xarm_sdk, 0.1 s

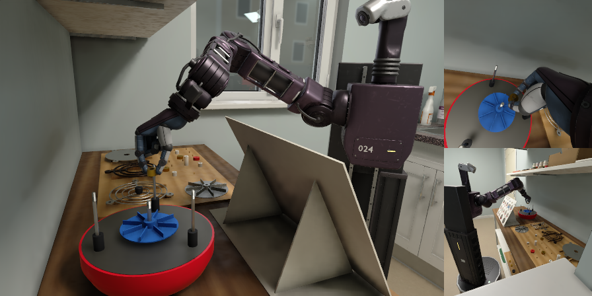R 529 -448 198, 26 5 -96, 18 -98 -1, 6, tips 13 25 104, 13 49 106, 6 37 53, -9 35 48, -18 35 43. Base. Camera 974 -158 375, -92 -31 -25, -33 94 2
arm.set_servo_cartesian([529.5, -448.3, 198.0, -179.7, -15.2, 10.1])
arm.set_gripper_position(64)
arm.move_thumb(12.8, 24.6, 104.2)
arm.move_index(13.2, 48.9, 105.5)
arm.move_middle(5.8, 37.5, 53.4)
arm.move_ring(-8.7, 34.9, 47.6)
arm.move_little(-18.1, 34.6, 43.2)
base.move(0.0, 0.0, 0.0)

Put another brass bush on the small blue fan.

arm.set_servo_cartesian([540.8, -447.5, 172.2, -179.9, -15.6, 10.2])
arm.set_gripper_position(0)
arm.move_thumb(13.6, 36.3, 101.0)
arm.move_index(15.3, 36.8, 101.2)
arm.move_ring(-8.9, 35.1, 47.3)
arm.move_little(-17.7, 34.7, 43.3)
base.move(0.1, 0.0, 0.0)
